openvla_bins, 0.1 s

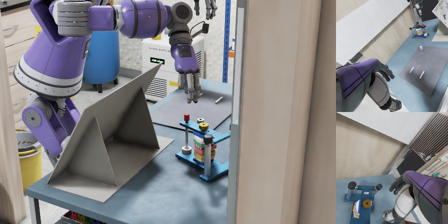R 61 -51 1526, 0 92 40, 17 40 -90, 51, tips 15 14 124, 24 80 126, 6 80 125, -10 40 66. L 140 -387 2151, 0 92 40, -58 -32 74, 58, tips 14 -10 124, 23 -83 126, 6 -83 125, -10 -40 66. Base. Camera 798, 0 -92 -40

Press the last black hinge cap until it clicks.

done
